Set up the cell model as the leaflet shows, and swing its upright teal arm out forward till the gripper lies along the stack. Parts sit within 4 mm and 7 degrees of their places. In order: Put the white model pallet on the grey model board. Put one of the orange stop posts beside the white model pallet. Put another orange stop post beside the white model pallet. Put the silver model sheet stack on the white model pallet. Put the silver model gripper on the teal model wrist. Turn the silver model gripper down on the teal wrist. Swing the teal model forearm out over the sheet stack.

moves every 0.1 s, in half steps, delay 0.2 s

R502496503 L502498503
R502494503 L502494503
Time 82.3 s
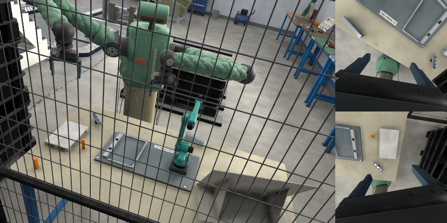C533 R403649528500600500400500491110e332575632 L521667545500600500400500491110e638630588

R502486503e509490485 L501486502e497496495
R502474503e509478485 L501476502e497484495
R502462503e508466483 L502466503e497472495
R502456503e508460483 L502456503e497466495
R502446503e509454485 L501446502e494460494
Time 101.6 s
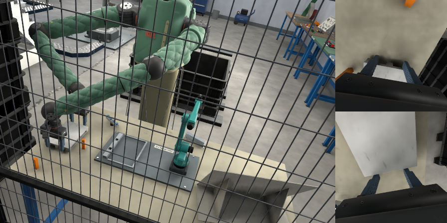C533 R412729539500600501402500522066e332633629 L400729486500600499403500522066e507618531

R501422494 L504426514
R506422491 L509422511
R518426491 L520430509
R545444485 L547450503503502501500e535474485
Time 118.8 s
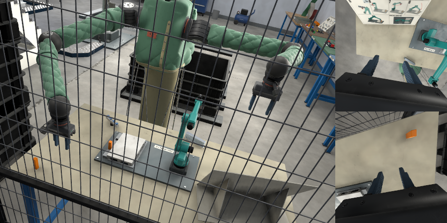C533 R412707465500600500404500528044e365628581 L628635488499600500403499526066e694591597

R417496456
R436506467498502501500
R460520483
R484520494
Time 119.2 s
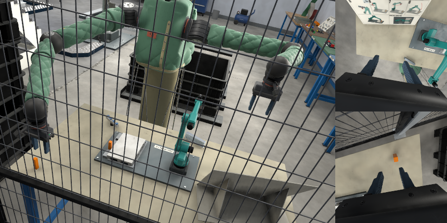C533 R393707455500600500404500529044e369628578 L628635488499600500403499526066e694591597

hold
R499498503
hold
R499498503500502500500
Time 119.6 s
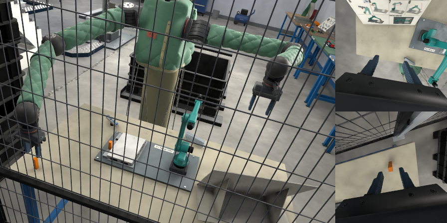C533 R390710453500600500405500530044e371629577 L628635488499600500403499526066e694591597

R502510503500504500500
R503526505502508499500
R502538506502508499500e536522479
R499540503
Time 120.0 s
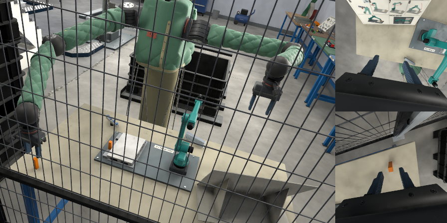C533 R391713453500600500405500533044e372631577 L628635488499600500403499526066e694591597

R499536503
R500532504
R499520503
hold
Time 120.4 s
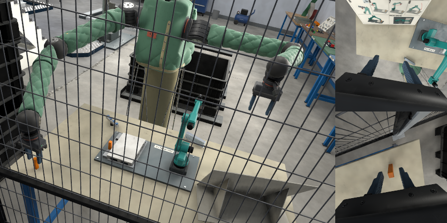C533 R391721453500600501406500534044e374634576 L628635488499600500403499526066e694591597

hold
R498496504497500499460
R498496504499500498460
R498496504500500500460
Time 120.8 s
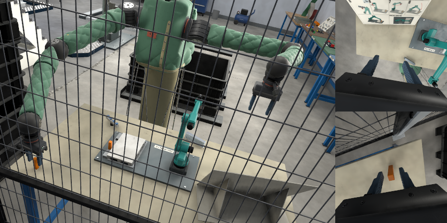C533 R391723453500600500406500534044e375635576 L628635488499600500403499526066e694591597

R501496502500500500462
hold
hold
hold
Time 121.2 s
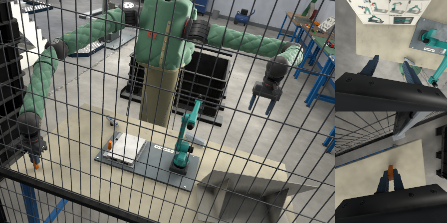C533 R391723453500600500406500534013e375635576 L628635488499600500403499526066e694591597

hold
R499472503
R504446507
R524430523e485470503
R550440544
R569458556500498500500
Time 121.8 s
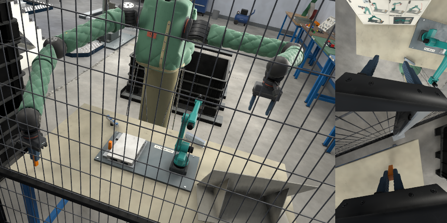C533 R393715455500600500406500534013e370631578 L628635487499600500403499526066e694591597

R582482564502496499500
R588496570
R585498569502498499500e494506506
R588496570502496499500
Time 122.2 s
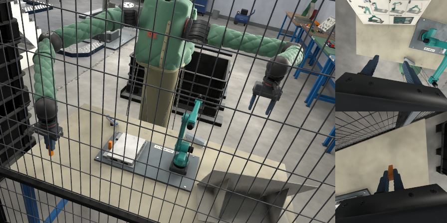C533 R409709467500600500406500533013e363629584 L628634488499600500403499526066e694591597

R587492568
R589496571
R589496571500498500500e508510495
R587494568500496500500e510508494
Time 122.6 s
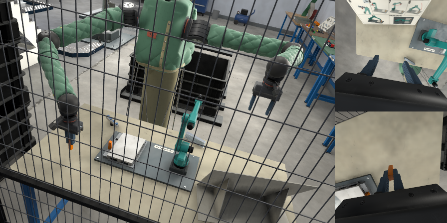C533 R427709481500600500405500531013e360630587 L628635488499600500403499526066e694591597

R588492570502496499500e516508488
R585494569502496499500e515514490
R588494570e521512484
R585496566500498500500
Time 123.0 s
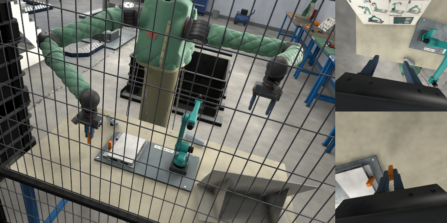C533 R445708495500600500404500529013e360631587 L628635488499600500403499526066e694590597

R587494568502498499500
R584496567502496499500
R575498561
R550512541e525516484
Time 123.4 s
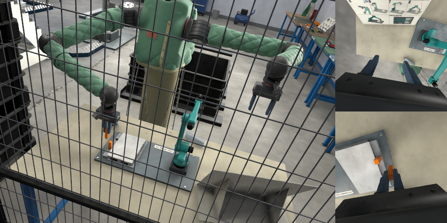C533 R463707508500600500404500527013e364633585 L628635488499600500403499526066e694590597

R524522523
R505520508
R503512505
hold
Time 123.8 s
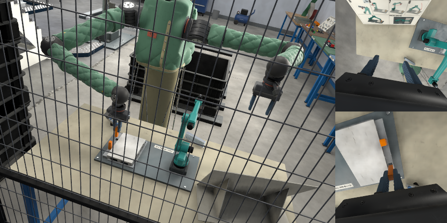C533 R470711514500600501404500526013e366636583 L628635488499600500403499526066e694590597

R500500504
hold
hold
hold
